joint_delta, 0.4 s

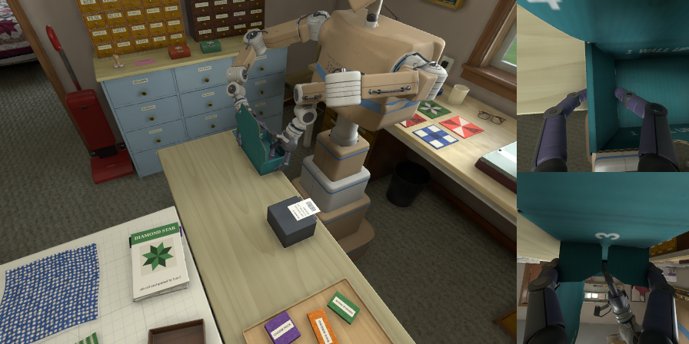R joints 69 40 -95 84 -28 28 -44, 419 -90 35, 1 85 -53, -100 -1 -2, 125, tips 0 -70 147, 0 72 147. L joints 99 0 -120 106 -64 -27 -76, 417 77 27, 47 -4 -88, -2 -100 3, 35, tips 0 26 146, 0 -25 147. Torso joints 546. Base. Camera 823 787 781, -31 -64 -70, -90 43 0

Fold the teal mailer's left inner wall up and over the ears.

R498501500500501500499485t500504501i500494503 L499494499492492508504489t500495499i500509498 B500500500
